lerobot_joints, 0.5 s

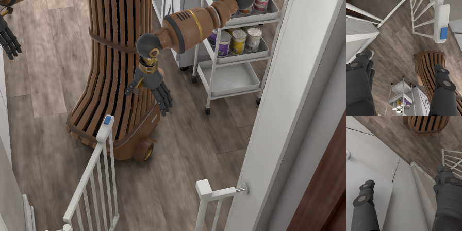R joints -14 0 124 0 -110 -90, 347 -236 837, 0 0 -100, 0 100 0, 126, tips 0 -75 145, 23 74 147, 0 74 147, -23 74 147. L joints -28 65 126 53 -80 125, 328 405 884, 2 1 -100, 3 -100 -1, 126, tips 0 76 145, 23 -74 147, 0 -74 147, -23 -74 147. Torso joints 826. Camera 1265 957 2075, -59 -28 -76, -49 87 5
{"right_j1.pos": -13.6, "right_j2.pos": 0.0, "right_j3.pos": 123.6, "right_j4.pos": 0.0, "right_j5.pos": -110.0, "right_j6.pos": -90.0, "right_grip.pos": 100, "right_thumb_x.pos": 0.0, "right_thumb_y.pos": -75.3, "right_thumb_z.pos": 145.1, "right_index_x.pos": 23.0, "right_index_y.pos": 73.6, "right_index_z.pos": 146.7, "right_middle_x.pos": 0.0, "right_middle_y.pos": 73.6, "right_middle_z.pos": 146.7, "right_ring_x.pos": -23.0, "right_ring_y.pos": 73.6, "right_ring_z.pos": 146.7, "left_j1.pos": -27.9, "left_j2.pos": 65.0, "left_j3.pos": 125.9, "left_j4.pos": 53.0, "left_j5.pos": -79.9, "left_j6.pos": 124.5, "left_grip.pos": 100, "left_thumb_x.pos": 0.0, "left_thumb_y.pos": 75.7, "left_thumb_z.pos": 144.9, "left_index_x.pos": 23.0, "left_index_y.pos": -74.1, "left_index_z.pos": 146.5, "left_middle_x.pos": 0.0, "left_middle_y.pos": -74.1, "left_middle_z.pos": 146.5, "left_ring_x.pos": -23.0, "left_ring_y.pos": -74.1, "left_ring_z.pos": 146.5, "t1.pos": 825.9}

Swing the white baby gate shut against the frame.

{"right_j1.pos": -13.6, "right_j2.pos": 0.0, "right_j3.pos": 123.6, "right_j4.pos": 0.1, "right_j5.pos": -110.0, "right_j6.pos": -90.0, "right_grip.pos": 100, "right_thumb_x.pos": 0.0, "right_thumb_y.pos": -75.3, "right_thumb_z.pos": 145.1, "right_index_x.pos": 23.0, "right_index_y.pos": 73.6, "right_index_z.pos": 146.8, "right_middle_x.pos": 0.0, "right_middle_y.pos": 73.6, "right_middle_z.pos": 146.8, "right_ring_x.pos": -23.0, "right_ring_y.pos": 73.6, "right_ring_z.pos": 146.8, "left_j1.pos": -14.1, "left_j2.pos": 37.4, "left_j3.pos": 123.4, "left_j4.pos": 32.5, "left_j5.pos": -99.3, "left_j6.pos": 116.3, "left_grip.pos": 100, "left_thumb_x.pos": 0.0, "left_thumb_y.pos": 75.7, "left_thumb_z.pos": 144.9, "left_index_x.pos": 23.0, "left_index_y.pos": -74.1, "left_index_z.pos": 146.5, "left_middle_x.pos": 0.0, "left_middle_y.pos": -74.1, "left_middle_z.pos": 146.5, "left_ring_x.pos": -23.0, "left_ring_y.pos": -74.1, "left_ring_z.pos": 146.5, "t1.pos": 825.8}
